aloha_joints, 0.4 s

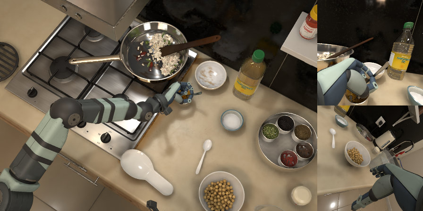R joints 133 -5 57 82 57 -11 -2, 561 34 129, 0 0 -100, 100 0 0, 81, tips 13 -10 103, 18 89 104, 3 90 105, -11 90 102. L joints 122 40 5 78 -4 35 36, 695 478 74, 86 -23 -45, -34 -92 -19, 0, tips 14 -31 91, 16 -44 91, 5 -37 57, -9 -35 50. Torso joints 691. Camera 464 -82 1388, 7 38 -92, 98 -22 -2
[2.129, 0.690, 0.090, 1.367, -0.066, 0.606, 0.628, 0.00, 0.014, -0.031, 0.091, 0.016, -0.044, 0.091, 0.005, -0.037, 0.057, -0.009, -0.035, 0.050, 2.330, -0.084, 0.988, 1.430, 0.996, -0.189, -0.035, 1.00, 0.013, -0.010, 0.103, 0.018, 0.089, 0.104, 0.003, 0.090, 0.105, -0.011, 0.090, 0.102, 0.691]

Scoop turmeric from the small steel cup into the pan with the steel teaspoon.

[2.145, 0.667, 0.102, 1.360, 0.037, 0.548, 0.640, 0.00, 0.014, -0.034, 0.089, 0.017, -0.039, 0.088, 0.005, -0.037, 0.057, -0.009, -0.035, 0.050, 2.330, -0.084, 0.988, 1.430, 0.996, -0.189, -0.035, 1.00, 0.013, -0.010, 0.103, 0.018, 0.089, 0.104, 0.003, 0.090, 0.105, -0.011, 0.090, 0.102, 0.691]
